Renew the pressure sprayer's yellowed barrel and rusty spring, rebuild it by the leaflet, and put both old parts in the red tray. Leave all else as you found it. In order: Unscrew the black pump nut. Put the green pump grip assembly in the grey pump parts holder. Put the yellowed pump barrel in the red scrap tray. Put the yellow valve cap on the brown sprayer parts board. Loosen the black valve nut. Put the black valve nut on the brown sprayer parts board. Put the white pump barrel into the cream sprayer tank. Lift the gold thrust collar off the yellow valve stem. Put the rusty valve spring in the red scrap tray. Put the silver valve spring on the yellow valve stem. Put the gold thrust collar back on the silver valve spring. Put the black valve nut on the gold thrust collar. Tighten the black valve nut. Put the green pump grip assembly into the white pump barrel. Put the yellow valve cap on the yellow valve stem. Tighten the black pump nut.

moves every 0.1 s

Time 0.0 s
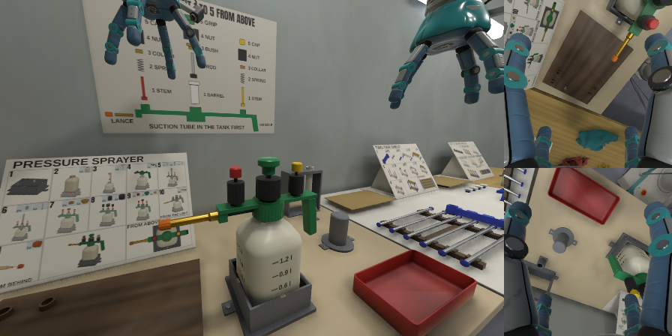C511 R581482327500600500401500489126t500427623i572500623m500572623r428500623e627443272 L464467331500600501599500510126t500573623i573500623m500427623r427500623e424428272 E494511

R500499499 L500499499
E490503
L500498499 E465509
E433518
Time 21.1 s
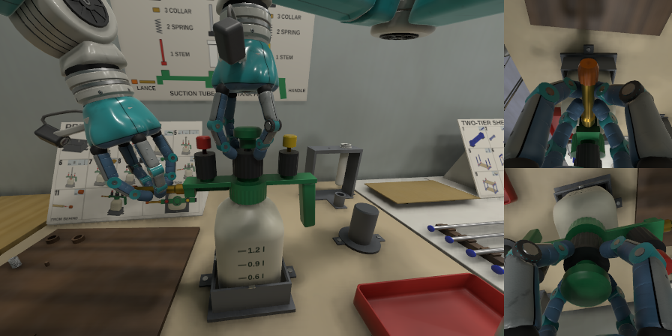C519 R501512312500600500438500578039t500473622i525500622m500525622r472500622e569458338 L469527308526597502425519564012t500513622i512500622m500487622r486500623e430444246 E462520

Rt500511496i483500493m503483493r516500494 Lt499485491m497521487
R503499498500502500500t500504499i494500498m501494498r506500499 Lt499485491m497521487
R503497498500505500500t500499500i501500500m500501500r499500500 Lt499485491m497521487
R502491498500512499500t500498500i502500500m500502500r498500500 Lt499485491m497521487
R502486498500522499500t500497500i503500500m500502500r497500500e501488498 Lt499485491m497521487
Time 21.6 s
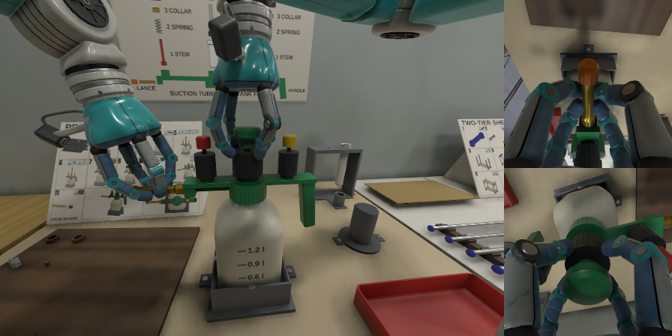C519 R501511312500600500444500583043t500472622i527500623m500528623r471500623e569457338 L468527308526597502425519564012t500513622i512500622m500487622r486500623e430444246 E462520

R501488499500536500500i503500500m500502500r498500500e500488497 Lt499485491m497521487
R501495499500547500500t500498500i505500500m500504500e501492498 Lt499485491m497521487
R501499499500552500500t500498500r499500500e501495499 Lt499485491m497521487
R501498499500552500500r499500500 Lt499485491m497521488
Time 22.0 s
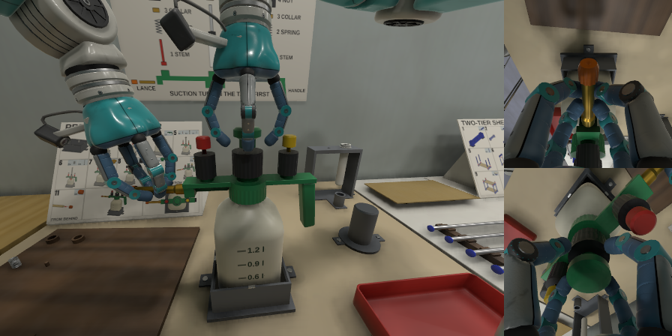C519 R501508312500600500504500600049t500469623i531500623m500531623r469500623e570453337 L468527308526597502425519564012t500513622i512500622m500487622r486500623e430444246 E462520

R501498499500553500500 Lt499485491m497521488
R501499499500554500500 Lt499485491m497521487
R501499499500553500500e499492497 Lt499485491m497521487
R501498499500553499500 Lt499485491m497521487
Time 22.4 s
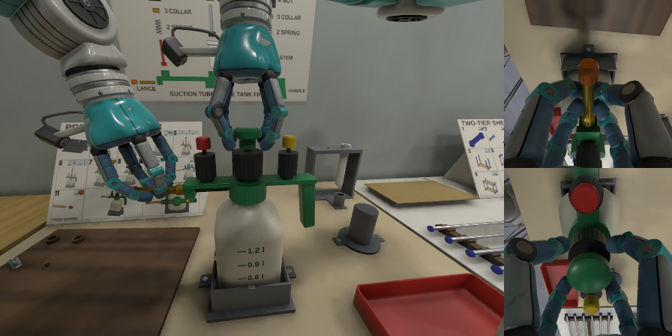C519 R501509312500600500574500568050t500468623i532500623m500532623r468500623e570451337 L468528308526597502425519564012t500513622i512500622m500487623r486500623e430444246 E462520

R501498499500553500500 Lt499485491m497521487
R501499499501553500500 Lt499485491m497521487
R501499499501553499500 Lt499485491m497521487
R500498498500553500500e498492497 Lt499485491m497521487
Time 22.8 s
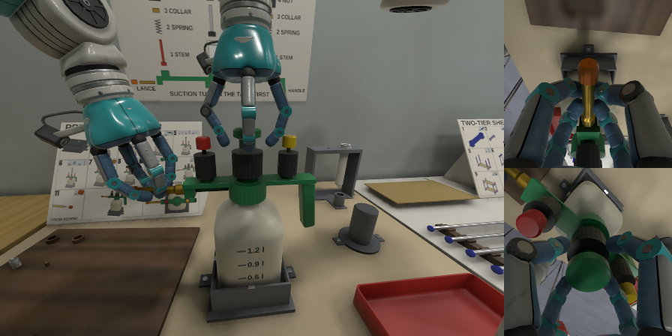C519 R502509312500600500600500496050t500468623i532500623m500532623r468500623e570449336 L468527308526597502425519564012t500513622i512500622m500487623r486500623e430444246 E462520

R500498498500553500500 Lt499485491m497521487
R502498499500553500500 Lt499485491m497521487
R501499499500554500500 Lt499485491m497521487
R501499499500553500500e499492497 Lt499485491m497521487
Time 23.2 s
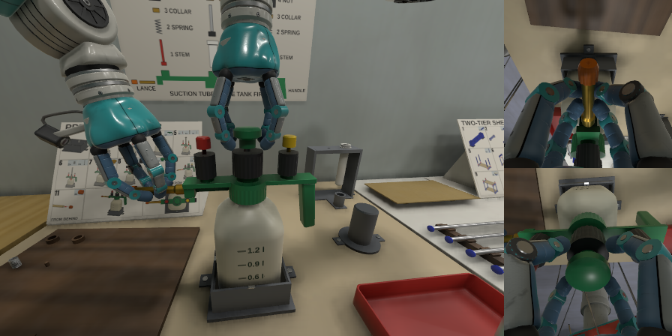C519 R502508312500600499574500433050t500468623i532500623m500532623r468500623e570446335 L468527308526597502425519564012t500513622i512500622m500487623r486500623e430444246 E462520

R501498499501553499500 Lt499485491m496521487
R501498499501553499500 Lm496521487
R501499499500553500500 Lt499485491m496521488
R501499499500554500500 Lt499485491m496521488
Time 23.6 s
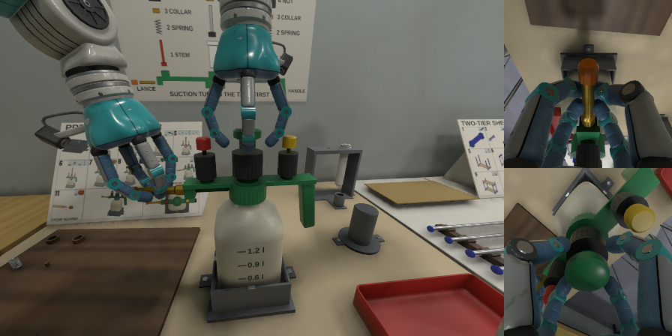C519 R501509312500600500495500400050t500468623i532500623m500532623r468500623e570444334 L468528308526597502425519564012t500513622i512500622m500487623r486500623e430444246 E462520

R501498499500553500500e499492496 Lt499485491m496521488
R500499499500550500500 Lm496521487
R501506499500538500500 Lt499485491m496521487
R501512499500525500500 Lt499485491m496521488
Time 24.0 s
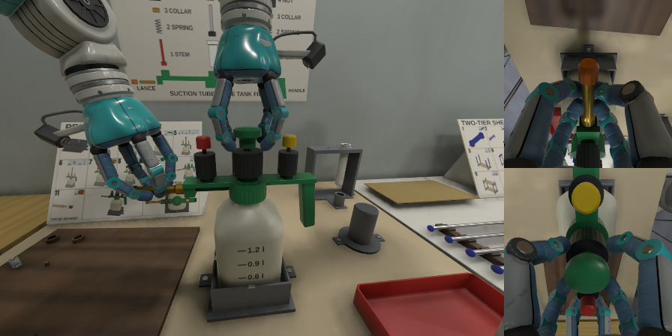C519 R501510312500600500432500426050t500468623i532500623m500532623r468500623e570441333 L468527308526597502425519564012t500513622i512500622m500487623r486500623e430444246 E462520

R501509498500512500500 Lt499485490m496521487
Lt499485490m496521487
R501499499 Lt499485491m496521487
Lt499485491m496521487
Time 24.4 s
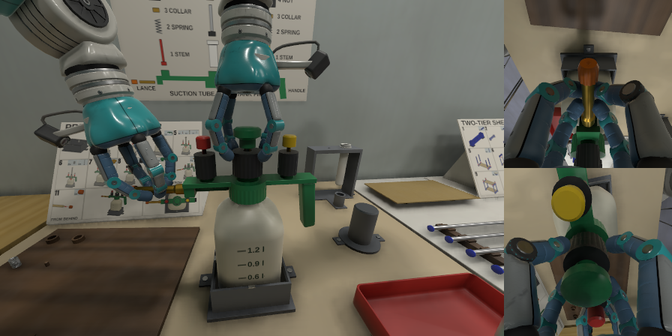C519 R501512312500600500425500434050t500468623i532500623m500532623r468500623e569442334 L468527308526597502425519564012t500513622i512500622m500487623r486500623e430444246 E462520

Rt500503500i497500500m500497500r503500500 Lt499485491m496521487
R501498499500499500500i496500500m500496500r504500500 Lt499485491m496521487
R501498499500497500500t500504500i496500500m500496500r504500500 Lt499485491m496521487
R500499499500493500500t500504500i496500500m500496500r504500500 Lt499485491i480500488m496521488
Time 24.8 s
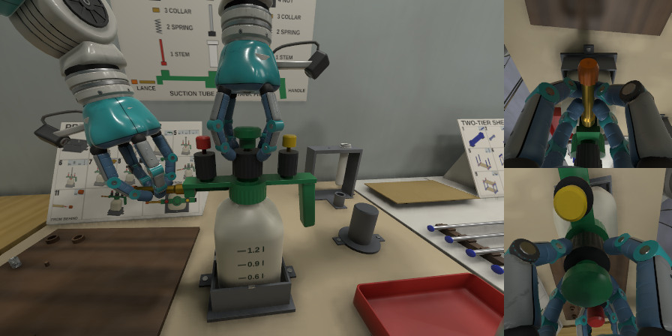C519 R501512312500600500426500432044t500471623i529500623m500529623r471500623e569442334 L468527308526597502425519564012t500513622i512500622m500487623r486500623e430444246 E462520

R500499499500486500500i496500500m500496500r499500500 Lt499485491m496521488
R501498498500469500500t500498500i499500500m500496500r499500500 Lt499485491m496521488r522500488
R501498499500454500500t500503499i495500498m500495498r506500498 Lt499485491m496521487r522500487
R501499499500446501500t500511497i487500495m500487495r516500495e500504501 Lt499485491m496521487
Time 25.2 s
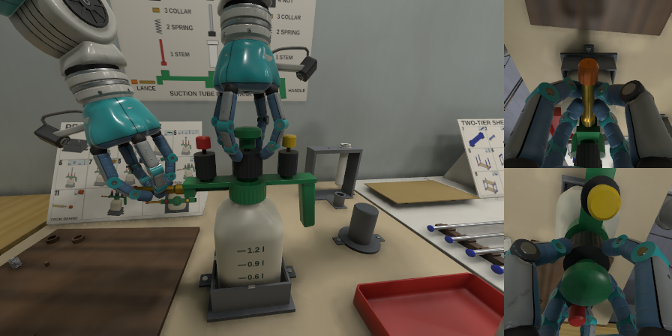C519 R501512312500600500460500408042t500471623i527500623m500527623r471500623e569444334 L468527308526597502425519564013t500513622i512500623m500487623r486500623e430444246 E462520

R500499499500445501500t500517494i479500491m500480491r523500491 Lt499485491m496521487
R500498499500445501500i478500491m500479491r522500491 Lt499485491m496521487
R500498499500445501500t500516493i478500490 Lt499485491m496521487
R501498499500445501500 Lt499485491m496521487
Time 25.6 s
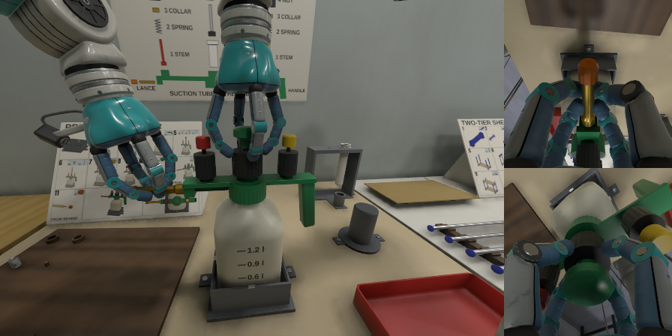C519 R501512312500600500530500405039t500473623i526500622m500525622r474500622e569446335 L468527308526597502425519564013t500513622i512500623m500487623r486500623e429444246 E462520

R500498499500445501500e500503501 Lt499485491m496521487
R500498499500444500500 Lt499485491m496521487
R500498498500444500500 Lt499485491m496521487
R500498498500444501500 Lt499485491m496521487
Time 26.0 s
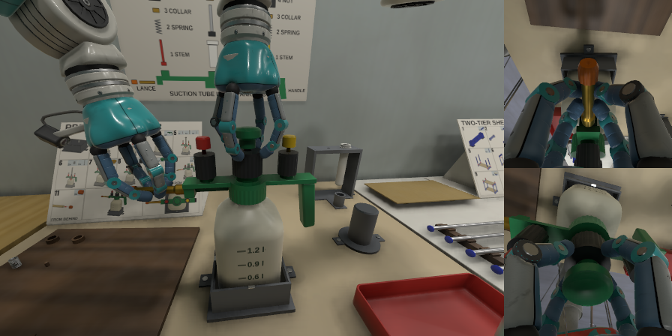C519 R502512312501600500590499457039t500473622i526500622m500526622r474500622e569448336 L468527308526597502425519564013t500513622i512500623m500487623r486500623e429444246 E462520

R500498498499445501500 Lt499485491m496521487
R500498498499444501500e500505501 Lt499485491m496521487
R500498498500444501500 Lt499485491m496521487
R500498498500445501500 Lt499485491m496521487
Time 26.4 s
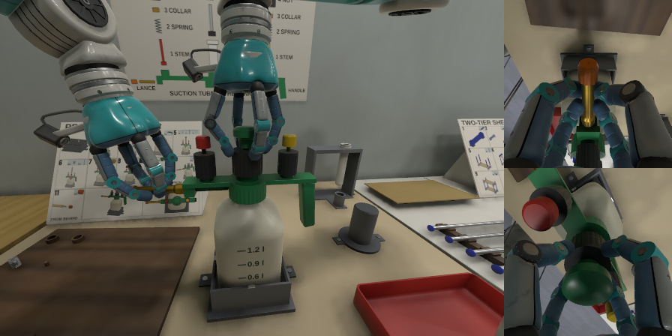C519 R502512312500600500589500545039t500473622i526500622m500526622r474500622e570451337 L468527308526597502425519564013t500513622i512500623m500487623r486500623e429444246 E462520

R500498498500445500500 Lt499485491m496521487
R500498498500445500500e498503501 Lt499485491m496521487
R500499497499444500500 Lt499485491m496521487
R500499497499444500500 Lt499485491m496521487
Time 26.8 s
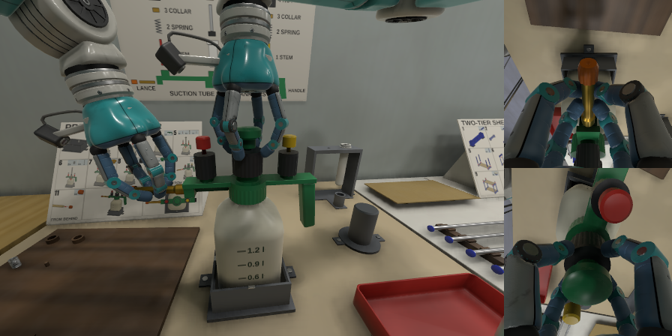C519 R501512312500600500538499592039t500473622i526500622m500526622r473500622e569453337 L468527308526597502425519564013t500513622i512500623m500487623r486500623e430444246 E462520

R501498498499444501500t500515494i479499491m501479490r521499491 Lt499485491m496521487
R501498498500444501500 Lt499485491m496521487
R501499497500445500500e499503501 Lt499485491m495521487
R501499497500445500500 Lt499485491m495521487
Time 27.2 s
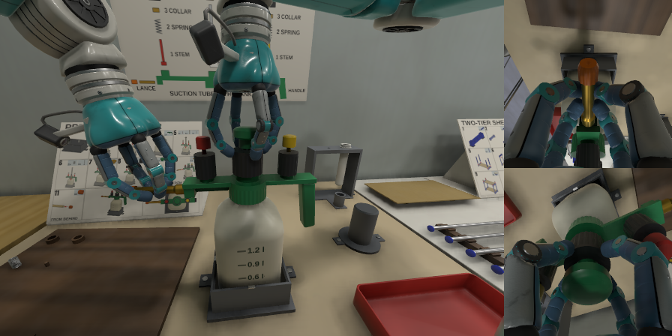C519 R501512312500600501449500586039t500473622i526500622m500526622r473500622e569456338 L468527308526597502425519564013t500513622i512500623m500487623r486500623e430444246 E462520

R501498498499445500500i479499491m501479491r521499491 Lt499485491m495521487
R501498498499444500500i479499491m501479491r521499491 Lt499485491m495521487
R501499498500448500500i479499491m501479491r521499491 Lt499485491m495521487
R501499498500467500500i479499491m501479491r521499491e499500500 Lt499485491m495521487
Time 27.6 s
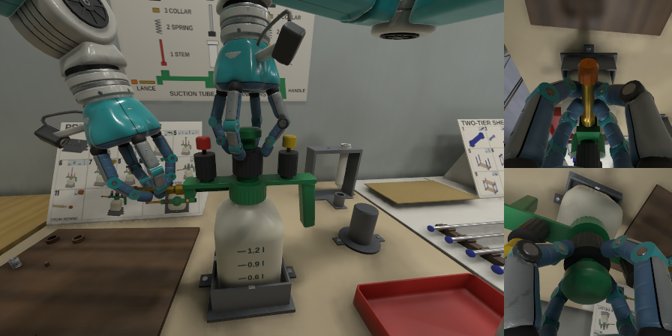C519 R501512312500600500403500523039t500473622i526500622m500525622r473500622e569458338 L468527308526597502425519564013t500513622i512500623m500487623r486500623e430444246 E462520

Ri479499491m501479491r521499491 Lt499485491m495521487
R501499498500498500500i479499491m501479491r521499491 Lt499485491m495521487
Ri479499491m501479490r521499491 Lt499485491m495521487
R501499498500501500500t500512496i484499494m501484494r516499494 Lt499485491i481501488m495521487
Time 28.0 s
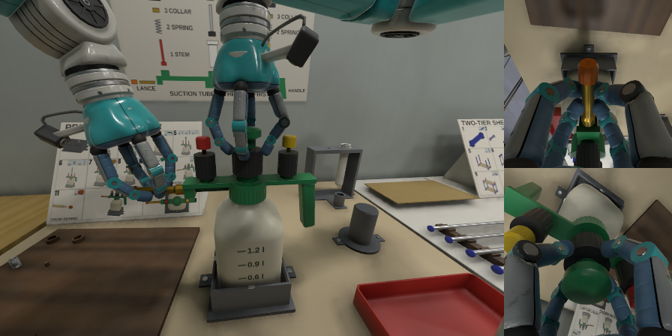C519 R501512312500600500401500512039t500473622i526500622m500525622r473500622e569458338 L468527308526597502425519564013t500513622i512500623m500487623r486500623e430444246 E462520

R501498498500502500500t500504498i494500498m500494498r506500498 Lt499485491m495521487
R501497499500505500500t500499500i501500500m500501500r499500500 Lt499485491m495521487
R501491499500513500500t500498500i502500500m500502500r498500500 Lt499485491m495521487
R501485499500522500500t500497500i503500500m500503500r498500500 Lt499485491m495521487
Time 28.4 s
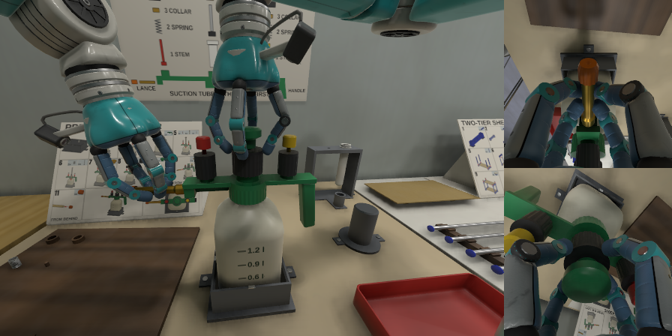C519 R501511312500600500402500521043t500471623i527500622m500527623r471500623e569457338 L468527308526597502425519564013t500513622i512500623m500487623r486500623e430444246 E462520

R501488499500537500500i503500500m500503500r498500500 Lt499485491m495521487
R501495499500550500500i504500500m500504500r497500500 Lt499485491m495521487
R501499499500556500500t500499500 Lt499485491m495521487
R501499499500557499500e500492498 Lt499485491m495521487
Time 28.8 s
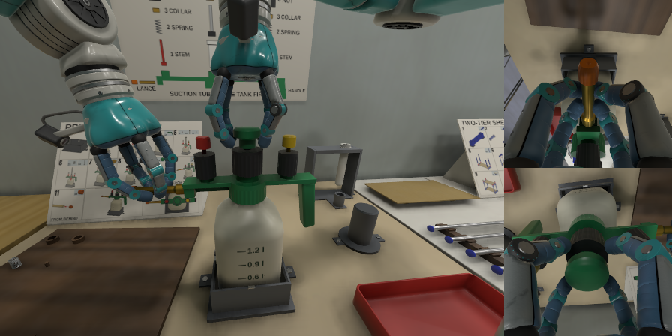C519 R501508312500600500436500577049t500469623i531500622m500531623r469500623e570454338 L468527308526597502425519564013t500513622i512500623m500487623r486500623e430444246 E462520

R501498499500557499500t500499500 Lt499485491m495521487
R501498499501558500500i501500500m500501500 Lt499485491m495521487
R501499499501558500500 Lt499485491m495521487
R501499499500558500500e501492498 Lt499485491m495521487
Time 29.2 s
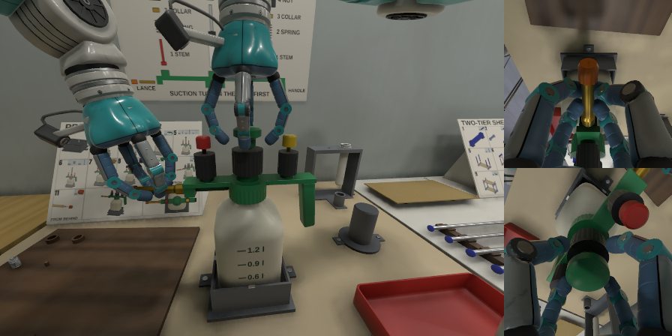C519 R501508312500600500516500599051t500468623i532500622m500532623r468500623e569451337 L468527308526597502425519564013t500513622i512500623m500487623r486500623e430444246 E462520

R501498499500557500500 Lt499485491m495521487
R501498499500557500500 Lt499485491m495521487
R502499499500557499500 Lt499485491m495521487
R501498499501558499500e500493498 Lt499485491m495521487
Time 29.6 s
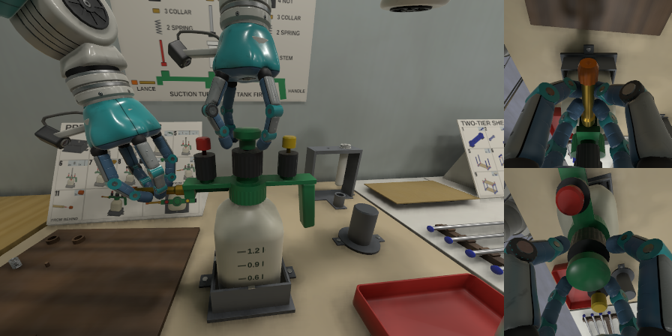C519 R501508312500600499585500553051t500468623i532500622m500532623r468500623e570449336 L468528308526597502425519564013t500513622i512500623m500487623r486500623e430444246 E462520

R500498499501558500500 Lt499485491m495521487
R501499498501558500500e501491497 Lt499485491m495521487
R502499499500557500500 Lt499485491i481501488m495521487r522501487
R501498499500558500500 Lt499485491i481501488m495521487r522501487
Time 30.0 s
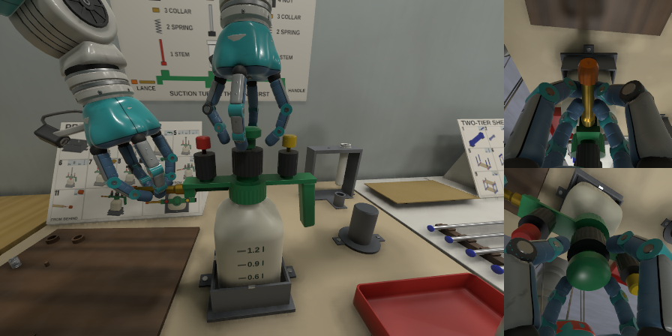C519 R501508312500600500596500471051t500468623i532500622m500532623r468500623e570445335 L468527308526597502425519564013t500513622i512500623m500487623r486500623e430444246 E462520

R500498499500557500500 Lt499485491i481501488m495521487r522501487
R500498499500557500500e499492497 Lt499485491i481501488m495521487r522501487
R501499499500558499500 Lt499485491i481501488m495521487r522501487
R501499499500558499500 Lt499485491i481501488m495521487r522501487
